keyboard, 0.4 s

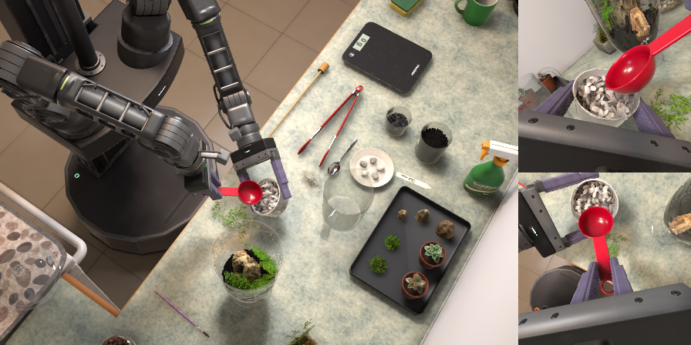R -110 1306 568, 27 96 -1, 10 -4 -99, 21. L 20 1380 571, 33 32 -89, -77 63 -6, 87. Camera 2375, -1 91 42, 100 1 0

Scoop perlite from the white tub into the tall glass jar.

R> d9 f5 w1 j3 x21 L> a1 r1 w1 x9
